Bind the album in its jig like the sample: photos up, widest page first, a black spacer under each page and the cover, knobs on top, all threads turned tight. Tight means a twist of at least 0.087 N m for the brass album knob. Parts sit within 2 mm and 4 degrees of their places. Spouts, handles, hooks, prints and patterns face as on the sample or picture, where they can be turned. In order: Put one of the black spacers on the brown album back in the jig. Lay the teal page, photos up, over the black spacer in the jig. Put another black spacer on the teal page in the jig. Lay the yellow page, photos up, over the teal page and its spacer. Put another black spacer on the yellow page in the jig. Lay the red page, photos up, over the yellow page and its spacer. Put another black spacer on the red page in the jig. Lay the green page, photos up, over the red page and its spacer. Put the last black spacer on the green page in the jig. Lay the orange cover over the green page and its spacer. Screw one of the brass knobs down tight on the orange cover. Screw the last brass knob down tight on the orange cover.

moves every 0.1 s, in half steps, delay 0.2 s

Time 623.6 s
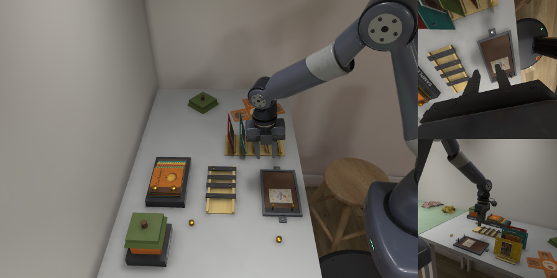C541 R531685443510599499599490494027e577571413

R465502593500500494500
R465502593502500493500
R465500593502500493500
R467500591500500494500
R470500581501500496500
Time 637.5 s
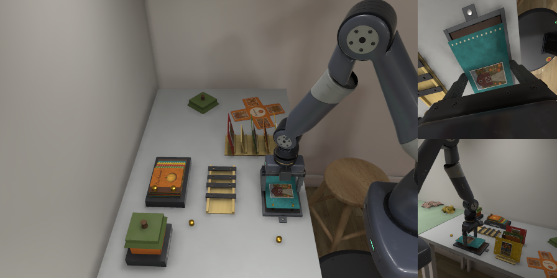C541 R545711426500600500600500494098e572574412

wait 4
R501502502
R501508502
R502512499
R502514499
R502512499
R500506500500500500507
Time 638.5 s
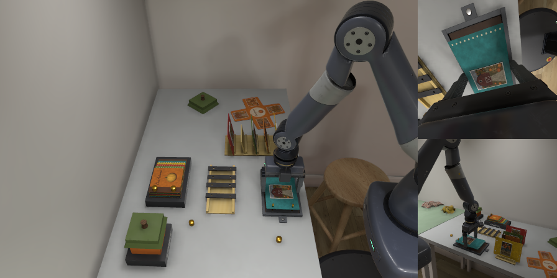C541 R545713427500600500600500494098e570575413

hold
R502500499
hold
hold
hold
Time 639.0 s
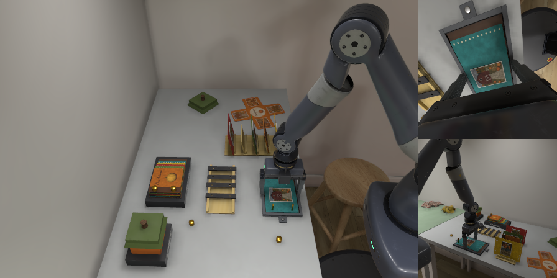C541 R545714427500600500600500494105e569576413

R500488500
R500476500
R491462499
R477456499
R451464497
R427478495
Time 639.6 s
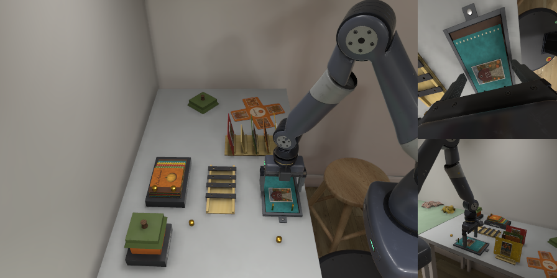C541 R543709426500600500600500494105e573572410

R407490493
R401498493
R401502493
R401504495
R408510495
